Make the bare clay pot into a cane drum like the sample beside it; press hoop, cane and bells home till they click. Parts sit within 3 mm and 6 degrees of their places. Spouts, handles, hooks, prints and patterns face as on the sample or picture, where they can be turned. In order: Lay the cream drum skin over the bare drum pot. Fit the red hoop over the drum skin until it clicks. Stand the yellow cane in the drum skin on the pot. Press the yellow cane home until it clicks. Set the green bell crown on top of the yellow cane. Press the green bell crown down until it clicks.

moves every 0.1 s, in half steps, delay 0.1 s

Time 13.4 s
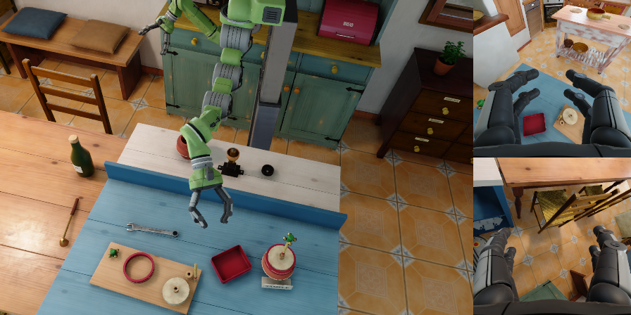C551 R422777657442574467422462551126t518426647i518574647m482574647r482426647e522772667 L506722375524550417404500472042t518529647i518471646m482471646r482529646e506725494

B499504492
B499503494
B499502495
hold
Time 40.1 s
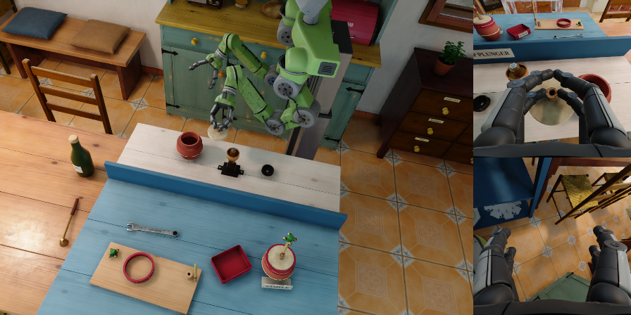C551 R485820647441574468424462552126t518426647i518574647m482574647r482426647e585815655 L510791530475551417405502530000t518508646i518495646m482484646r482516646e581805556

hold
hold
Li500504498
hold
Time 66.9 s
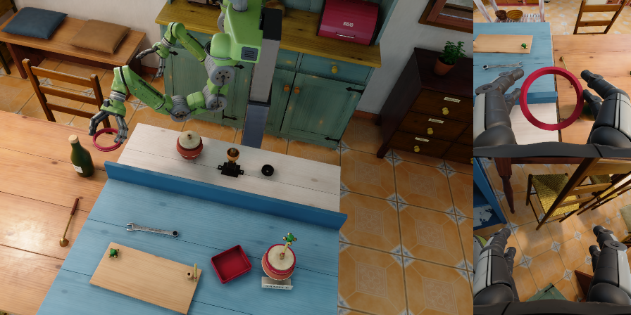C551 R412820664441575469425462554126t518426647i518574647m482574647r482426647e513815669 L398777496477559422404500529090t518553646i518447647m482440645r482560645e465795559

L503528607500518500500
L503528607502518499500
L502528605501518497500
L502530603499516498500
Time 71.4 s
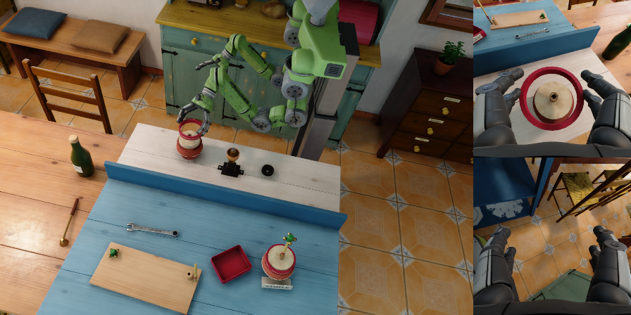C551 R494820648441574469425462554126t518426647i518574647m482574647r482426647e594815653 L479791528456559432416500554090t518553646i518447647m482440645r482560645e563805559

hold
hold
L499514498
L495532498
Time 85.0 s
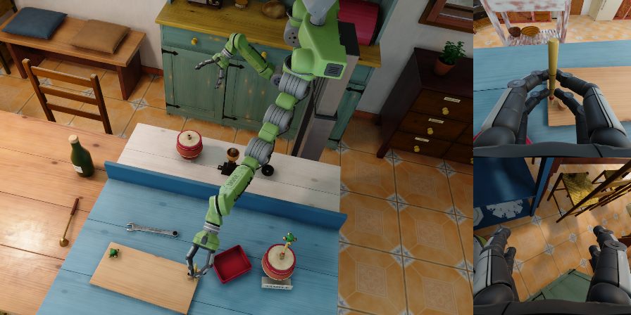C551 R493816648441574469425462554126t518426647i518574647m482574647r482426647e594811653 L495811372470547417406500534000t518507646i518495646m482489647r482510647e553780491

R503452503e494460502 L503452503e498462501
R503460503e498464501 L503458503e498462501
R501464502e500464500 L503464503e498460501
R501464502e500462500 L503462501e497458499
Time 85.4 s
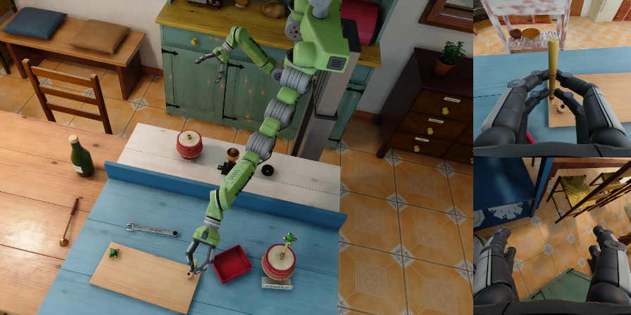C551 R494808648441574469425462554126t518426647i518574647m482574647r482426647e593805654 L495803372470547417406500534000t518507646i518495646m482489647r482510647e553775491

R503468501e502464499 L503466501i500504498e497460499
R503482501e506474498 L503478503e497470499
R503494501 L503492503t500498499
hold
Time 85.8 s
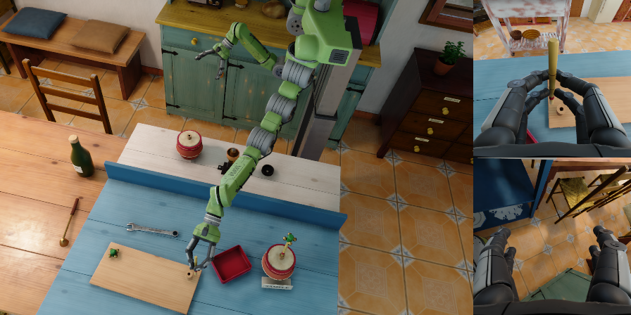C551 R493803648441575469425463554126t518426647i518574647m482574647r482426647e594798653 L495798372470547417406500534000t518507646i518495646m482489647r482510647e553767491

hold
hold
hold
L499486522
L497476546
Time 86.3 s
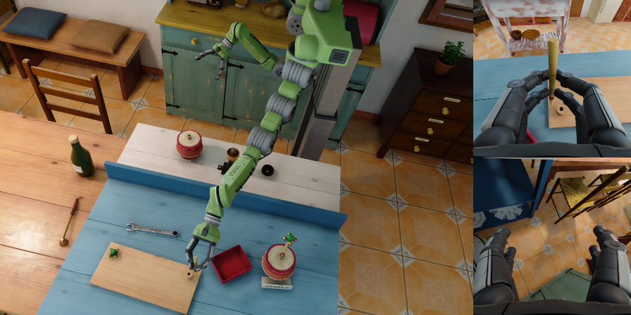C551 R493803648441575469425462554126t518426647i518574647m482574647r482426647e594798653 L495798372470547417406500534000t518508646i518495646m482489647r482510647e553767491

L492472575
L488472593
L486474606
L485476609
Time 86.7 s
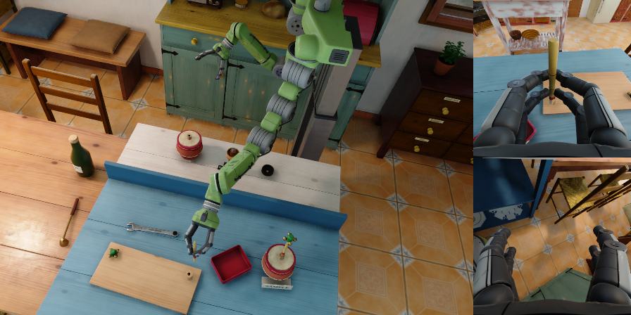C551 R493803648441575469425462554126t518426647i518574647m482574647r482426647e594798653 L493793389470547417406500534000t518508646i518495646m482489647r482510647e555780505

L485478609
L485478609
L485478609
L485478609
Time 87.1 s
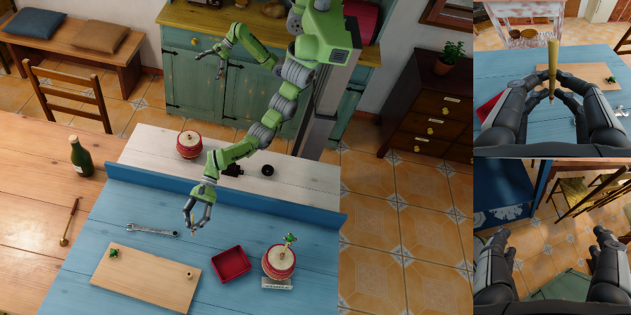C551 R493803648441575469425462554126t518426647i518574647m482574647r482426647e594798653 L489788412470547417406500534000t518508646i518495646m482489647r482510647e557787519

L485480609
L487482608500500500500
L487484610
L487486610
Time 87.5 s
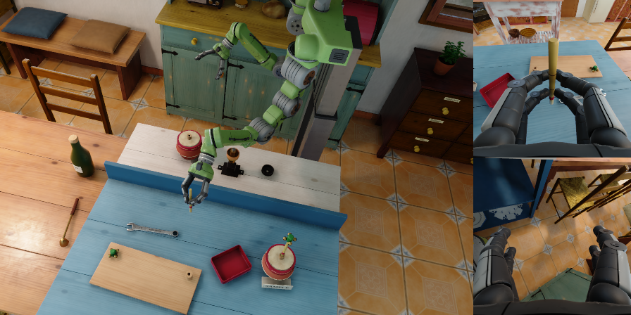C551 R493803648441575469425462554126t518426647i518574647m482574647r482426647e594798653 L486785432470547417406500534000t518508646i518495646m482489647r482510647e558790528

L487488610500502500500
L487490610
L488492612
L488492612
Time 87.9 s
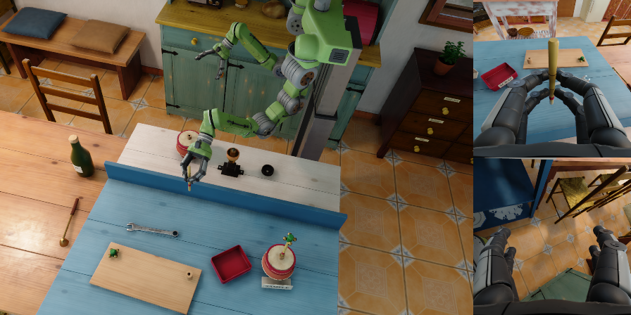C551 R493803648441575469425462554126t518426647i518574647m482574647r482426647e594798653 L484783455469547417406500535000t518508646i518495646m482489647r482510647e561793538

L488494612500502500500
L488496612500504500500
Re500498500 L489498610500504500500e505508534
L492496611500506500500
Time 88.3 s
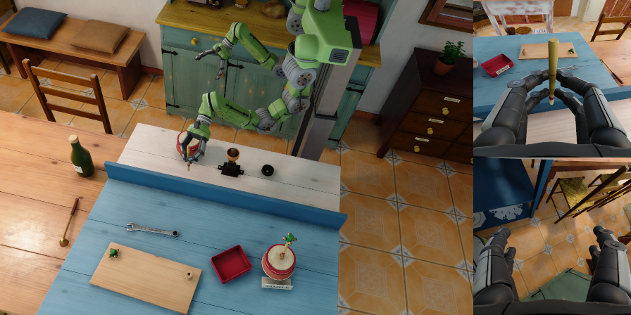C551 R493803648441575469425462554126t518426647i518574647m482574647r482426647e594798653 L481781478467546418407500537000t518508646i518495646m482489647r482510647e564794547

L492496611502508499500
L492494611500510500500
L492494611500514500500
L493492608500520500500
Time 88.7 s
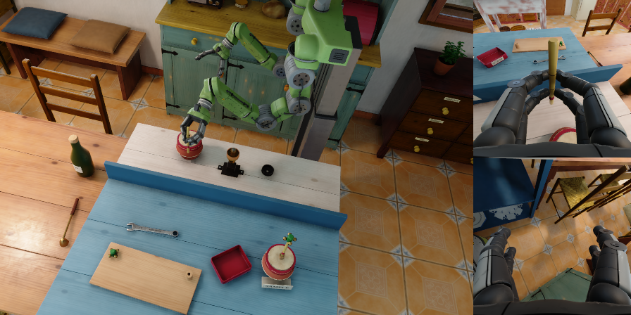C551 R493803648441575469425463554126t518426647i518574647m482574647r482426647e594797653 L479781501463546419409500542000t518508646i518495646m482489647r482510647e566795553

L496494603500524500500
L498500592500526500500
L500510566500520500500
L500520538500512500500
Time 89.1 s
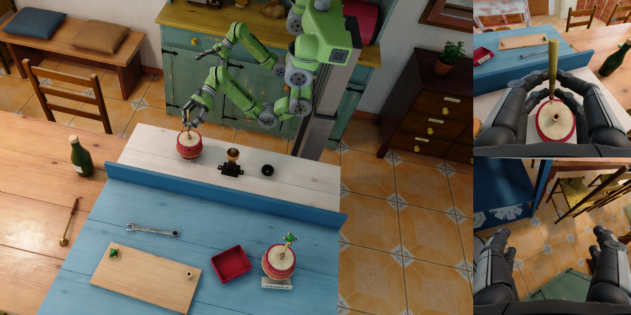C551 R493803648441574469425463554126t518426647i518574647m482574647r482426647e594797653 L477780523450546426417500556000t518508646i518495646m482489647r482510647e570795558

L499516515
hold
hold
hold
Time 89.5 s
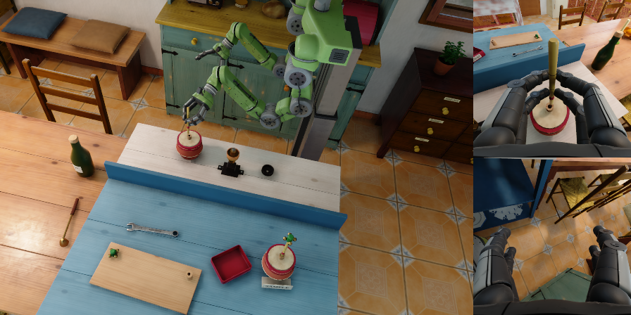C551 R493803648441574469425463554126t518426647i518574647m482574647r482426647e594797653 L476783528446546429420500560000t518508646i518495646m482489647r482510647e573796558

Lt500498499
hold
hold
L502500499
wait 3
L506512498
L510524499
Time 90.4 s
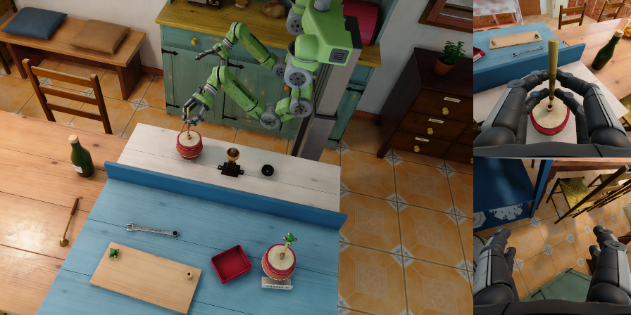C551 R493803648441574469425463554126t518426647i518574647m482574647r482426647e594797653 L476783528447546429420500560000t518508646i518495646m482489647r482510647e573796558

L508528499
L504528501
L502530499
L502526499
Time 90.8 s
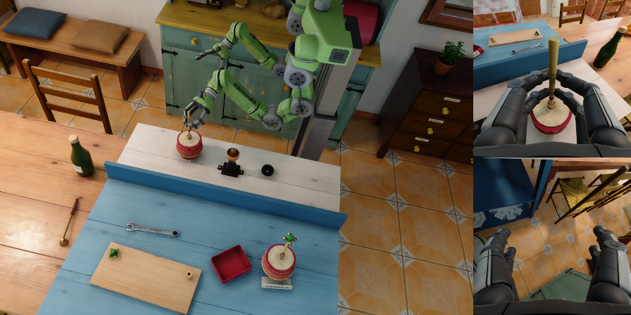C551 R493803648441574469425462554126t518426647i518574647m482574647r482426647e594797653 L478789528447546429420500560000t518508646i518495646m482489647r482510647e577799557

L502516499
hold
hold
hold
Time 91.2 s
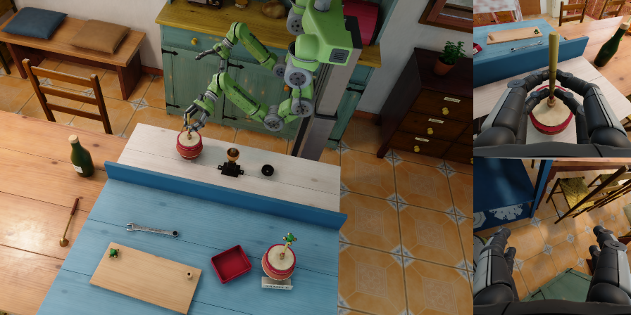C551 R494803648441574469425462554126t518426647i518574647m482574647r482426647e594797653 L478792528446546429420500560000t518508646i518495646m482490647r482510647e577799557

Lt500502499i500499499m500503498r500498498
Lt500516502i500483502m500488501r500512501
Lt500530502i500466502m500472501r500528501
Lt500533500i500462501m500468500r500532500
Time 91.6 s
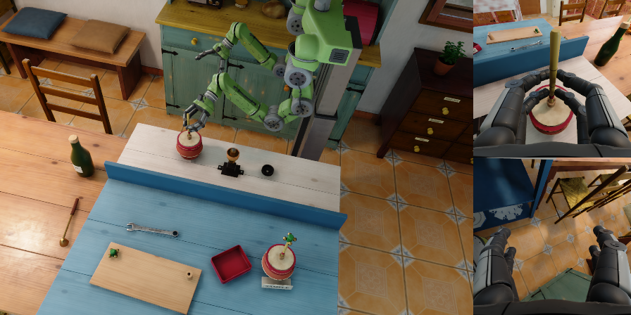C551 R493803648441574469425463554126t518426647i518574647m482574647r482426647e594797653 L477792528447546429420500560024t518522648i518482648m482480648r482520648e577799557

Li500473499
hold
Lm500495499
Lt500500501i500499500
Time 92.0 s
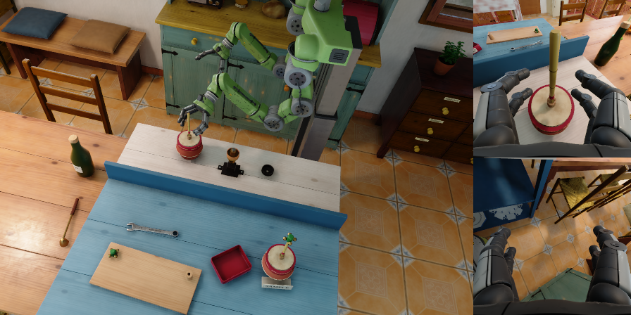C551 R493803648441574469425463554126t518426647i518574647m482574647r482426647e594797653 L477792528447546429420500560072t518544646i518456647m482457647r482543647e577799557

Lt500499500
Li500501500
hold
hold
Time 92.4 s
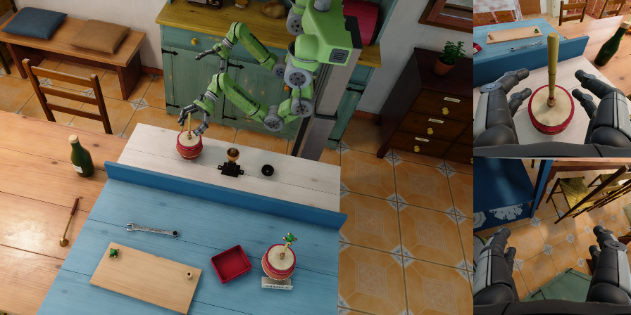C551 R493803648441574469425463554126t518426647i518574647m482574647r482426647e594797653 L477792528447546429420500560072t518543646i518456647m482456646r482544647e577799557

hold
hold
hold
hold
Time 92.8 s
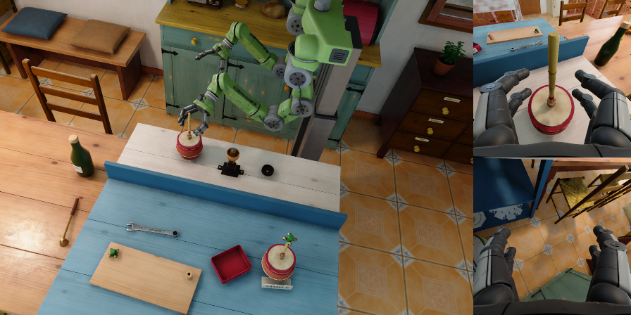C551 R493803648441574469425463554126t518426647i518574647m482574647r482426647e594797653 L477792528447546429420500560071t518543646i518456647m482456646r482544647e577799557

L502482499501500497500
L502462499505500496500
L502436499511500494500
L502416499514500491500
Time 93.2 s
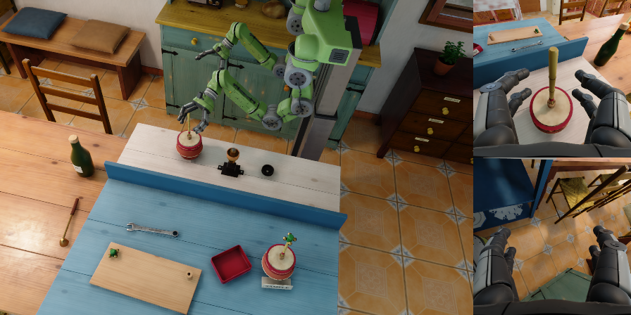C551 R493803648441574469425463554126t518426647i518574647m482574647r482426647e594797653 L477785528448550431420500560071t518543646i518456647m482456646r482544647e573796557

L502404499515500488500
L498402501515500488500
L486412507514500491500
L473428514512500492500
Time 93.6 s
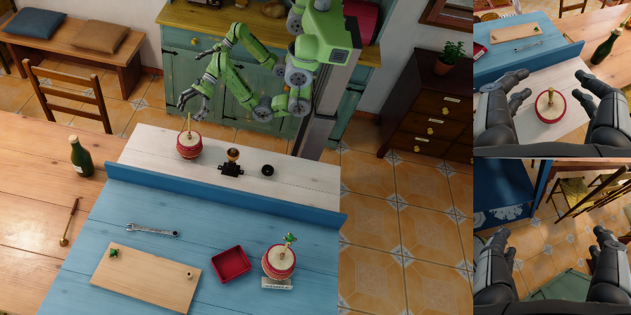C551 R493803648441574469425462554126t518426647i518574647m482574647r482426647e594797653 L477768528452560436420500560071t518543646i518456647m482456646r482544647e562787559

L466458518
L468484517
L483496512
L497498503
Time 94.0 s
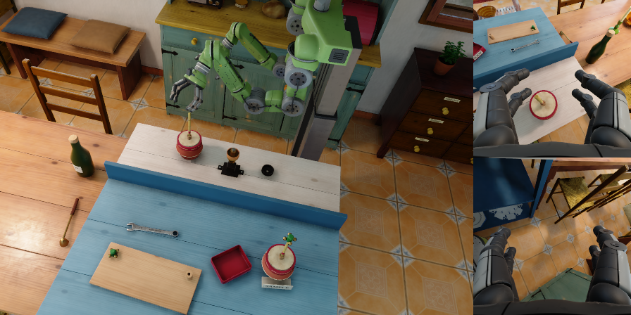C551 R493803648441574469425463554126t518426647i518574647m482574647r482426647e594797653 L470761532454564439420500560071t518543646i518456647m482456646r482544647e551777561

hold
hold
L496506508
L490512514
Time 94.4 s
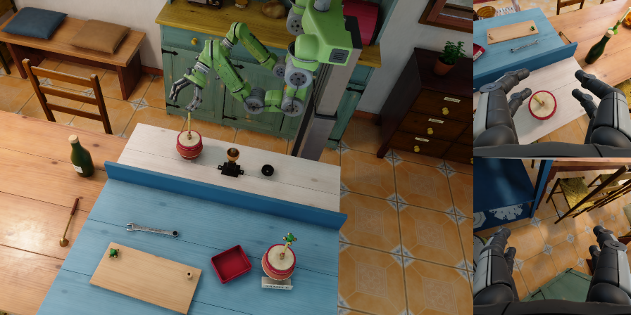C551 R494803648441574469425462554126t518426647i518574647m482574647r482426647e594797653 L469761532453564439420500560071t518543646i518456647m482456646r482544647e551777561

L492514513
L498516507
L503516501
L502516499
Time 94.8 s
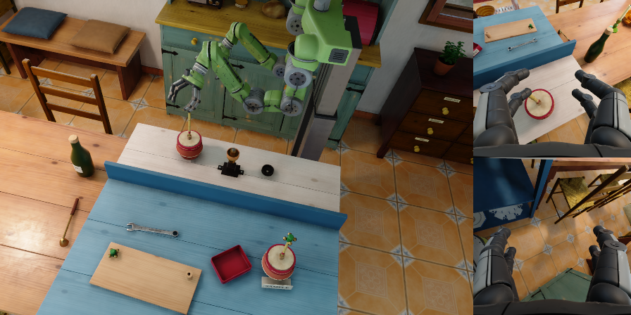C551 R493803648441574469425463554126t518426647i518574647m482574647r482426647e594797653 L468764534453564439420500560071t518543646i518456647m482456646r482544647e551778562

L499516496
L496518495
L494526496
L492534496m500499501
